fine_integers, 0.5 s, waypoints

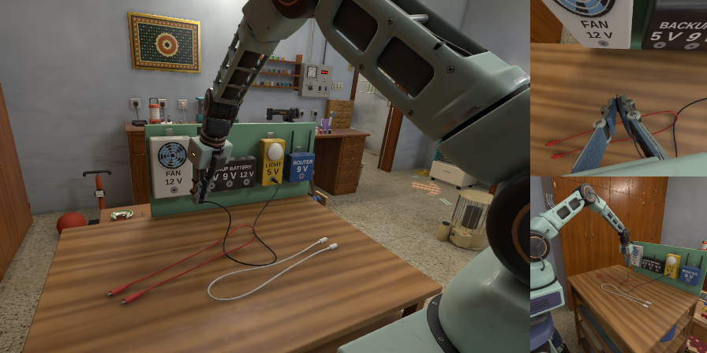R 690 152 139, 32 11 -94, 33 -94 0, 11. Base. Camera -43 327 470, 84 -43 -33, -44 -90 6
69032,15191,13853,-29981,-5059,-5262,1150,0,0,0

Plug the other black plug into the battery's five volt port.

74619,8986,12835,-29999,36,-9212,0,19,0,2
